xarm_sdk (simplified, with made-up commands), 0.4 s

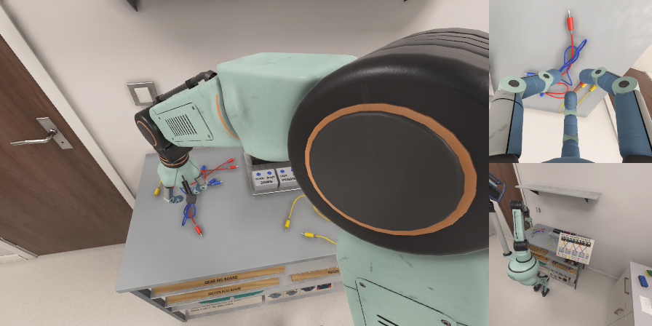R 401 328 1045, 11 7 -99, 13 99 8, 28, tips 0 -22 146, 19 11 146, -19 11 146. Base. Camera 52 202 1523, 67 -7 -74, -10 -99 0
arm.set_servo_cartesian([401.2, 328.0, 1045.4, 175.3, 6.0, 171.9])
arm.set_gripper_position(166)
arm.move_thumb(0.0, -22.2, 146.4)
arm.move_index(18.7, 10.6, 146.2)
arm.move_middle(-18.9, 11.2, 146.4)
base.move(0.0, 0.0, 0.0)

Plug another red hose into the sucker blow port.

arm.set_servo_cartesian([379.5, 326.9, 952.4, 179.4, 2.7, 197.5])
arm.move_thumb(0.0, -21.7, 146.1)
arm.move_index(18.8, 10.7, 146.2)
arm.move_middle(-18.5, 10.6, 146.3)
base.move(0.0, 0.1, 0.0)
